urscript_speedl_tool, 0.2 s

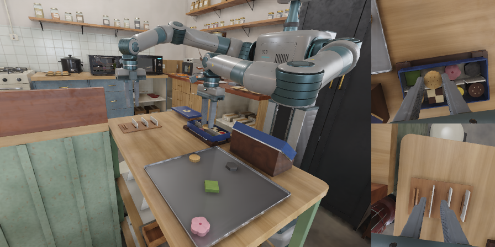R -248 233 856, 0 100 0, 86 0 52, 30. L 108 277 748, 0 100 0, -52 0 86, 38. Base. Camera 345, 2 35 94, 100 -5 0

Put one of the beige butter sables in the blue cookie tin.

speedl(in_tool([0.000, 0.000, 0.000, 0.00, 0.00, 0.00]), a=5) # right
rq_move(195) # right
speedl(in_tool([-0.001, -0.001, 0.075, 0.00, 0.00, 0.00]), a=5) # left
rq_move(183) # left
set_base([0.000, 0.000, 0.00])
